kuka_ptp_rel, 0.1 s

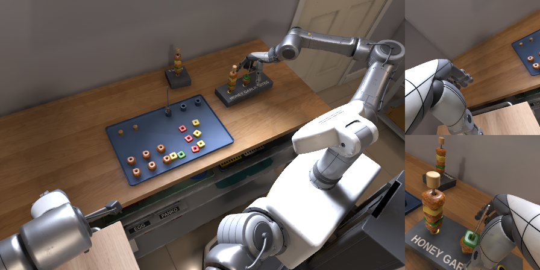R joints 46 97 -49 108 -86 41 -144, 565 -370 85, 2 32 -95, 100 -6 0, 73, tips 9 -10 133, 16 112 134, 7 47 80, -11 43 72. L joints 124 129 -86 108 -75 90 -172, 359 504 324, 0 0 -100, -100 0 0, 104, tips 9 10 133, 25 -112 135, 6 -113 135, -11 -113 131. Torso joints 557. Camera 33 485 967, 39 -45 -80, -69 -72 6

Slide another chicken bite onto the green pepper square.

R: PTP_REL {A1 0.84, A2 0.49, A3 0.73, A4 -0.10, A5 1.14, A6 1.38, A7 -0.38}
R: GRIP(63.1)
R: SET_thumb({thumb_x 0.4, thumb_y 4.5, thumb_z 0.5})
R: SET_index({index_x 0.0, index_y -5.5, index_z 0.5})
